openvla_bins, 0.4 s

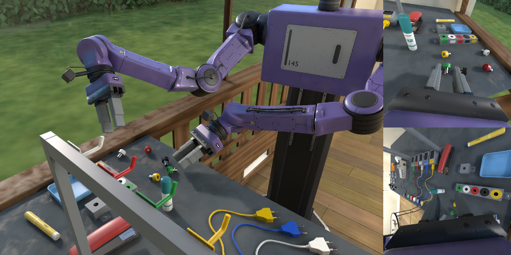R -200 -6 722, 27 95 -17, -78 32 54, 36. L -32 96 839, -78 61 -12, -47 -45 76, 30. Camera 548, -1 -86 -51

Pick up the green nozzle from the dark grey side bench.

128 128 128 128 128 128 99 122 137 130 128 128 128 81
